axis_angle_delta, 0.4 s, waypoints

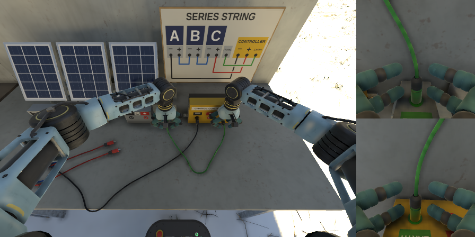R 535 -211 911, 0 0 -100, -5 100 0, 31, tips 19 -24 109, 19 24 109, -19 24 109, -19 -24 109. L 535 52 910, 2 0 -100, -4 100 0, 31, tips 19 24 109, 19 -24 109, -19 -24 109, -19 24 109. Base. Head 0 51. Camera 131 -1 1460, 63 0 -78, 0 -100 0

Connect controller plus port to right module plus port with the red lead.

right position: -3.8 1.3 6.3; rotation: 0.30 -0.41 -0.86 3.5; gripper: 3.1; thumb: 0.0 0.0 0.0; index: 0.0 0.0 0.0; middle: 0.0 -0.1 0.0; ring: 0.0 0.0 0.0
left position: -3.5 1.0 6.3; rotation: 0.08 -0.37 -0.92 2.9; gripper: 3.0; thumb: 0.0 0.0 0.0; index: 0.0 0.0 0.0; middle: 0.0 0.1 0.0; ring: 0.0 0.0 0.0
base: 0.0 0.0 0.0
